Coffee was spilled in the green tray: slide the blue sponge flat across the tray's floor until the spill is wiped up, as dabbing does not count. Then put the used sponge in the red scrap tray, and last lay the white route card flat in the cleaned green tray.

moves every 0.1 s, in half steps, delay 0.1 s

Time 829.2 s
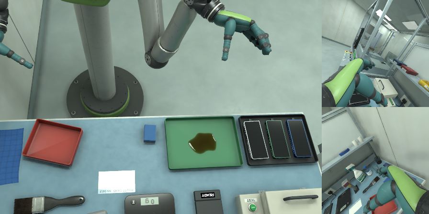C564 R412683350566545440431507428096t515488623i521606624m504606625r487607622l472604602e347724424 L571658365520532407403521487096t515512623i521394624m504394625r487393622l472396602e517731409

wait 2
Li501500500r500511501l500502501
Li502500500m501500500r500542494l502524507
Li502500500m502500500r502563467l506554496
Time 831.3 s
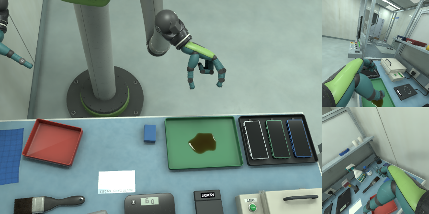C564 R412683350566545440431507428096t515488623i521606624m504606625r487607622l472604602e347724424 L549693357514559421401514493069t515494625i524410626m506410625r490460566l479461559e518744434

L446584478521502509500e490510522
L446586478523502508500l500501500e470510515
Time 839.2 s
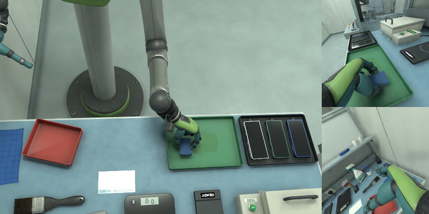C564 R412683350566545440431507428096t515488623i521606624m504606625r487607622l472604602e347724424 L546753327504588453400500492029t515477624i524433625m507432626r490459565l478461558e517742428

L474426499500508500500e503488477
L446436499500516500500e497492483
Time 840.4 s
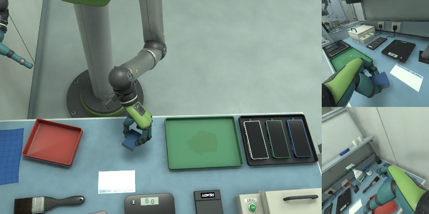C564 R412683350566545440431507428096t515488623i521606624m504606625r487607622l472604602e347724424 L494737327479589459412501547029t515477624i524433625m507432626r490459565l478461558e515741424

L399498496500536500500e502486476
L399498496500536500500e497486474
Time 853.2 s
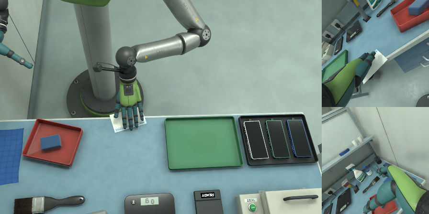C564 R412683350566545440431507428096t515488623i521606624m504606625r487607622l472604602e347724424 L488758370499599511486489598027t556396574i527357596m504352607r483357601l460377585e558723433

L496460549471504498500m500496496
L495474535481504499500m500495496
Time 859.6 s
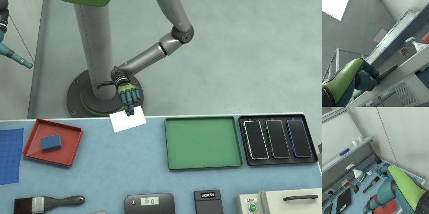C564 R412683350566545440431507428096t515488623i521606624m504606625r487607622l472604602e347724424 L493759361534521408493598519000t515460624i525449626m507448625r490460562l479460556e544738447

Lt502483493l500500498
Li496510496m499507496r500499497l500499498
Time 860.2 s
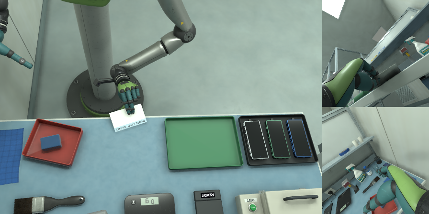C564 R412683350566545440431507428096t515488623i521606624m504606625r487607622l472604602e347724424 L493754361533526409491597524000t515459624i523449626m506448624r490459558l478459552e546737447

L542410485526504508500e573442495
L569432476520508507500i497509496r499498499
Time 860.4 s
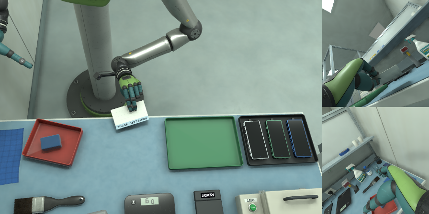C564 R412683350566545440431507428096t515488623i521606624m504606625r487607622l472604602e347724424 L496744360532535412488594533000t515459624i524450626m506448625r490458556l478459551e552733448

L591458470515510505500
L605476467511510503500
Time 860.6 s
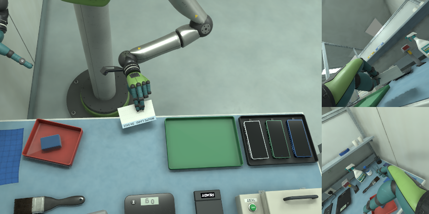C564 R412683350566545440431507428096t515488623i521606624m504606625r487607622l472604602e347724424 L504738357528542414487591541000t514459624i524450626m506448625r490457556l478458551e561725447

L605488467508510502500
L607492466508510502500e565392504
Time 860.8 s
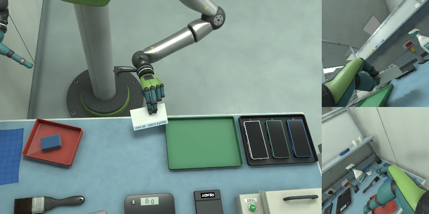C564 R412683350566545440431507428096t515488623i521606624m504606625r487607622l472604602e347724424 L515736353524546414488589545000t515459624i524450626m506448625r490457556l478458551e570714448

L607492466508510502500e555390503
L607492466507510500500
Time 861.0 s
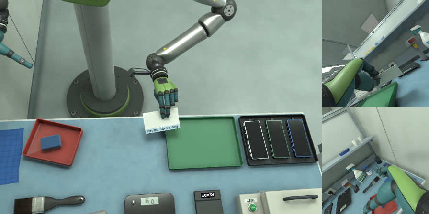C564 R412683350566545440431507428096t515488623i521606624m504606625r487607622l472604602e347724424 L527736350520549415489587548000t515459624i524450626m506448625r490457556l478458551e578702448

L605494467507510500500
L607492466508510502500
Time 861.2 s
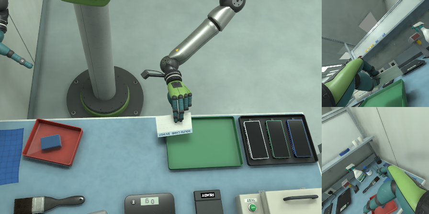C564 R412683350566545440431507428096t515488623i521606624m504606625r487607622l472604602e347724424 L538735346516551416491586551000t515459624i524450626m506448625r490457556l478458551e582691449

L607494466508510502500
L603502466508510502500
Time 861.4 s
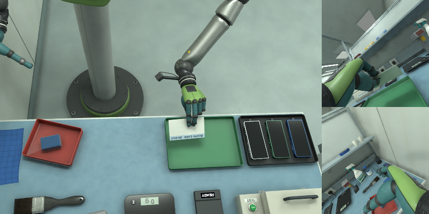C564 R412683350566545440431507428096t515488623i521606624m504606625r487607622l472604602e347724424 L550735342512554417493584553000t515459624i524450626m506448625r490457556l478458551e585682449

L592516467508510502500
L559538470508506502500
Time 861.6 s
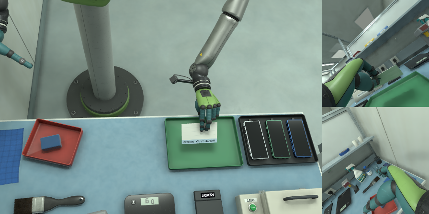C564 R412683350566545440431507428096t515488623i521606624m504606625r487607622l472604602e347724424 L561736338509557418494582556000t515459624i524450626m506448625r490457556l478458551e586676450

L528558477507502500500
L507556489510500501500
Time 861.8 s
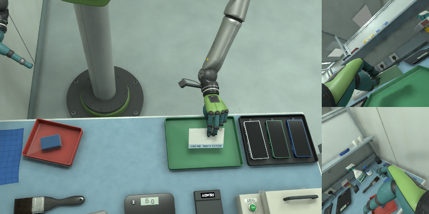C564 R412683350566545440431507428096t515488623i521606624m504606625r487607622l472604602e347724424 L566741335507559420495581559000t515459624i524450626m506448625r490457556l478458551e586677449

L501540502514500501500
L498530508514498501500
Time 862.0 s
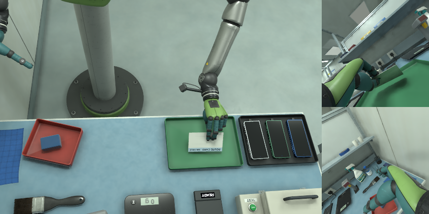C564 R412683350566545440431507428096t515488623i521606624m504606625r487607622l472604602e347724424 L567747334506562422495578562000t515459624i524450626m506448625r490457556l478458551e585682449

L499524510512498500500
L499514505507500500500
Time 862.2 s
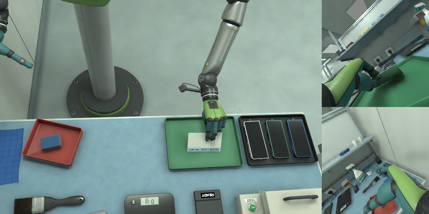C564 R412683350566545440431507428096t515488623i521606624m504606625r487607622l472604602e347724424 L566750336506566426494575566000t515459624i524449626m506448625r490457556l478458551e585682449

hold
L500502500
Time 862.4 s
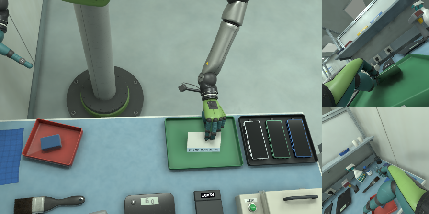C564 R412683350566545440431507428096t515488623i521606624m504606625r487607622l472604602e347724424 L566751336506568427494573568000t515459624i524449626m506448625r490457556l478458551e585682449

hold
Lt502488496i498507497m499506497
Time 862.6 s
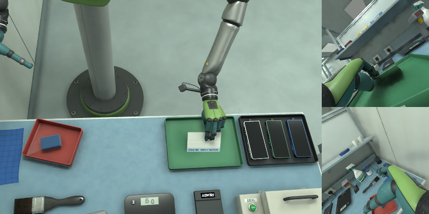C564 R412683350566545440431507428096t515488623i521606624m504606625r487607622l472604602e347724424 L566751336506568427494573568000t515459624i524449626m506448625r490457556l478458551e585682449

Lt501496499i499502499m500502499
Lt500501500i500499500m500499500
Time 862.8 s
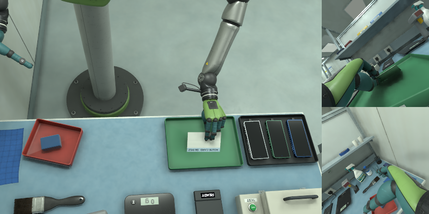C564 R412683350566545440431507428096t515488623i521606624m504606625r487607622l472604602e347724424 L566751336506568427494573568000t515460624i524449626m506448625r490457556l478458551e585682449

Lt500501500i500499500
Lt500501500i500498500m500498500
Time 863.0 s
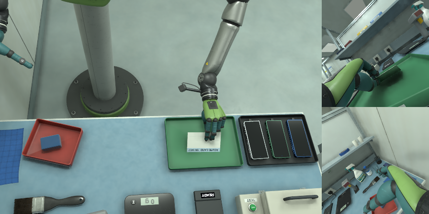C564 R412683350566545440431507428096t515488623i521606624m504606625r487607622l472604602e347724424 L566751336506568427494573568000t515461625i524448626m506447625r490457556l478458551e585682449

Lt500502500i500498500m500497500
Lt500505500i500493500m500494500r500501501l500501501
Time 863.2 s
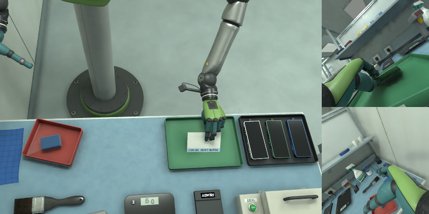C564 R412683350566545440431507428096t515488623i521606624m504606625r487607622l472604602e347724424 L566751336506568427494573568000t515462625i524447626m506446625r490457556l478458551e585682449

Lt500511500i499489500m500489501r500501502
Lt500515500i500485500m500485501r500502506l501502505
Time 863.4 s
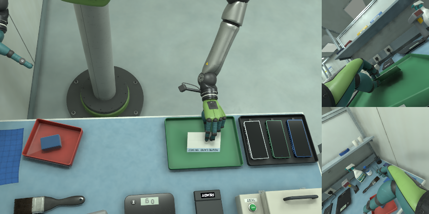C564 R412683350566545440431507428096t515488623i521606624m504606625r487607622l472604602e347724424 L566751336506568427494573568007t514465625i524443626m506442625r490457556l478459551e585682449

Lt500513500i500486500m500486501r500501504l501501504
Lm500492500r500503504l501502504
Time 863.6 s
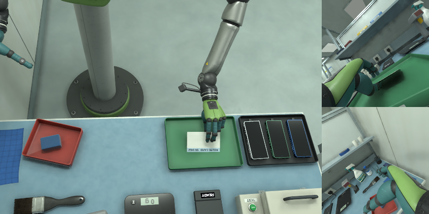C564 R412683350566545440431507428096t515488623i521606624m504606625r487607622l472604602e347724424 L566751336506568427494573568027t514474625i524434626m506432626r490459560l478460554e585682449

Lr500501505l501501503
Lt501501500
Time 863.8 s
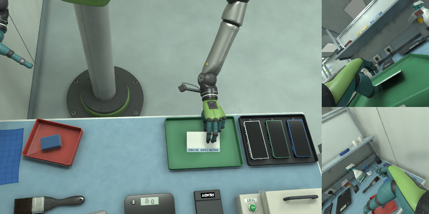C564 R412683350566545440431507428096t515488623i521606624m504606625r487607622l472604602e347724424 L566751336506568427494573568037t514479625i524428626m506427626r490460562l479461556e585682449

Lr500499503
Ll500500501
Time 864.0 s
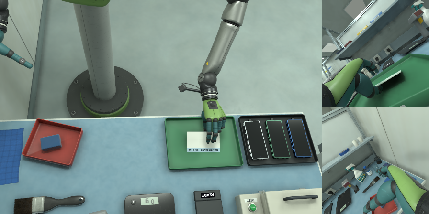C564 R412683350566545440431507428096t515488623i521606624m504606625r487607622l472604602e347724424 L566751336506568427494573568037t515480625i524427626m506427626r490460565l479462558e585682449

Lr500500501
Ll500500501
Ll500499501
L500500500502500499500
L501500502507500500500
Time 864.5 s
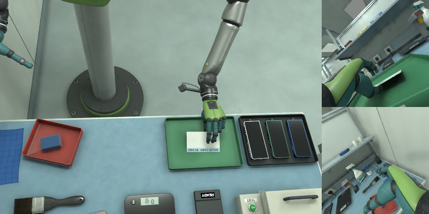C564 R412683350566545440431507428096t515488623i521606624m504606625r487607622l472604602e347724424 L566751336506568427494573568038t515480625i524427626m506427626r490460566l479461559e585682449

L499502503512500500500
L499502505514500501500
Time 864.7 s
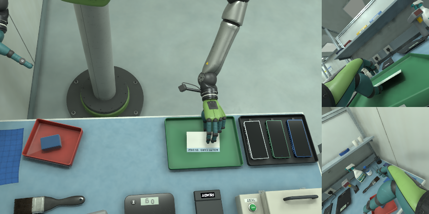C564 R412683350566545440431507428096t515488623i521606624m504606625r487607622l472604602e347724424 L566751336506570429494572570038t515480625i524427626m506427626r490460566l478461560e585681449

L499500510517500502500
L499498514517500502500
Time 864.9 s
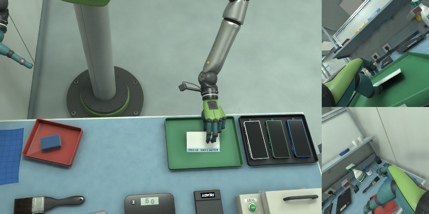C564 R412683350566545440431507428096t515488623i521606624m504606625r487607622l472604602e347724424 L566752337506574433494567574038t515480625i524427626m506427626r490460566l478461560e586678449

L498494517517500502500
L499484522517500502500
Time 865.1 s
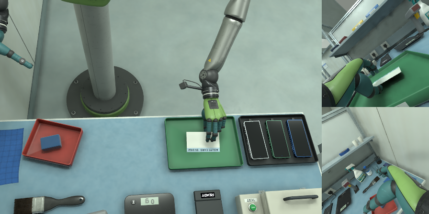C564 R412683350566545440431507428096t515488623i521606624m504606625r487607622l472604602e347724424 L566752339506578437493563577038t515480625i524427626m506427626r490460566l478461560e586676449

L498468524517500502500
L496448533513500502500
